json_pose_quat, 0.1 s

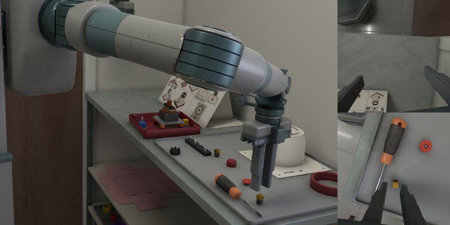R 416 -554 62, 0 0 -100, 100 1 0, 28. L 595 445 267, 0 0 -100, 0 100 0, 128. Base. Camera -429 -1273 554, 58 76 -28, 81 -59 5
{"right": {"position": [0.416, -0.554, 0.062], "rotation": [0.001, 0.705, 0.709, 0.001], "gripper": 0.028}, "left": {"position": [0.595, 0.445, 0.267], "rotation": [0.001, 0.000, -1.000, 0.000], "gripper": 0.128}, "base": [0.000, 0.000, 0.000]}

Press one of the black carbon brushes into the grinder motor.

{"left": {"rotation": [0.001, 0.000, -1.000, 0.001]}}
